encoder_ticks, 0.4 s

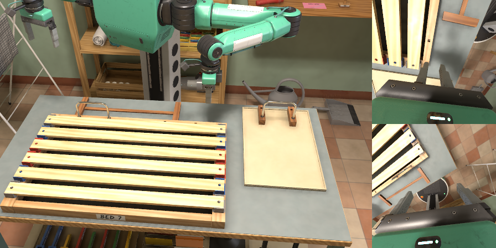R joints 115 36 -89 110 -66 98 -105, 486 -120 321, 0 0 -100, 0 -100 0, 110. L joints 86 106 -82 136 -86 92 -38, 313 474 146, 0 0 -100, -93 -38 0, 28. Torso joints 592. Base. Camera 1377 935 1012, -67 -35 -65, -46 89 0
3353,2460,1037,3296,1301,3161,858,110,3022,3252,1120,3593,1065,3097,1621,28,592,0,0,2048

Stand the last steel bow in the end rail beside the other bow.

3350,2461,1035,3298,1297,3158,859,110,3049,3406,1080,3524,1052,3094,1397,28,595,0,0,2048
